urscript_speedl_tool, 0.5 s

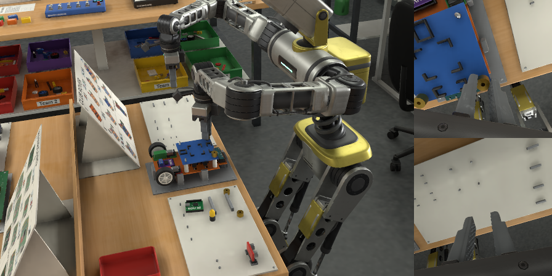R -156 797 1674, 0 100 0, -14 0 99, 23. L -42 855 1411, 0 100 0, 32 0 95, 17. Base. Camera 948, -2 53 85, 100 5 0

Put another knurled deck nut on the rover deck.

speedl(in_tool([0.000, 0.000, 0.000, 0.00, 0.00, 0.00]), a=5) # right
rq_move(202) # right
speedl(in_tool([-0.001, -0.001, 0.000, -0.01, 0.00, 2.03]), a=5) # left
rq_move(255) # left
set_base([0.000, 0.000, 0.000])
